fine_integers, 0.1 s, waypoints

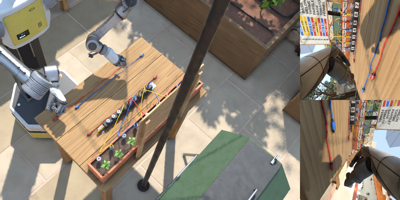R 455 -159 75, 21 -79 -57, 97 25 0, 10, tips 17 32 122, 18 70 123, 7 47 80, -11 43 71. L 466 370 93, 18 74 -65, -98 19 -5, 14, tips 16 -30 122, 18 -72 123, 7 -47 80, -11 -44 71. Base. Camera 1230 -450 1708, -25 41 -88, 72 69 11
45456,-15948,7548,13934,18034,-7229,1020,1660,3187,12222,1791,6970,12342,691,4684,7991,-1058,4342,7109,46640,37049,9260,-15281,18079,6452,1373,1624,-2951,12196,1767,-7222,12315,697,-4665,8010,-1080,-4354,7095,0,0,0

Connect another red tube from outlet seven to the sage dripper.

45507,-15938,7392,13943,18045,-7210,1038,1615,3170,12226,1744,6975,12341,686,4687,8005,-1057,4342,7119,45050,39950,7377,-13949,18015,7271,1446,1664,-3014,12197,1745,-7273,12321,619,-4699,8008,-1080,-4337,7035,-2,-88,5
